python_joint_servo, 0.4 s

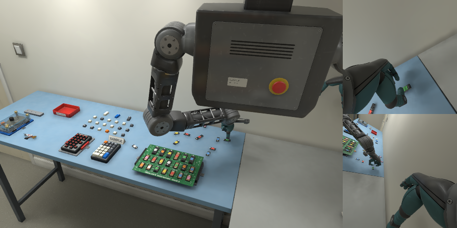R joints -5 127 -36 128 3 17 76, 353 -381 308, 1 -1 -100, 64 77 0, 96, tips 15 -12 123, 21 106 124, 4 106 125, -13 107 122. L joints 1 15 -54 99 -22 -69 63, 372 21 36, -2 1 -100, -100 -3 2, 12, tips 18 -28 106, 17 -66 108, 6 -43 75, -10 -40 66. Torso joints 577. Base. Camera -721 81 803, 83 19 -52, 23 -97 1
right.servo_j([-0.093, 2.224, -0.634, 2.237, 0.051, 0.300, 1.332])
right.gripper.move(0.096)
right.move_thumb(0.015, -0.012, 0.123)
right.move_index(0.021, 0.106, 0.124)
right.move_middle(0.004, 0.106, 0.125)
right.move_ring(-0.013, 0.107, 0.122)
left.servo_j([0.010, 0.270, -0.934, 1.734, -0.380, -1.201, 1.092])
left.gripper.move(0.012)
left.move_thumb(0.018, -0.028, 0.106)
left.move_index(0.017, -0.066, 0.108)
left.move_middle(0.006, -0.043, 0.075)
left.move_ring(-0.010, -0.040, 0.066)
torso.move(0.577)
base.move(0.000, 0.000, 0.000)

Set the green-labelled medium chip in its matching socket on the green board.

left.servo_j([0.009, 0.277, -0.940, 1.724, -0.397, -1.165, 1.101])
left.move_thumb(0.018, -0.028, 0.107)
left.move_middle(0.007, -0.043, 0.075)
left.move_ring(-0.010, -0.040, 0.065)
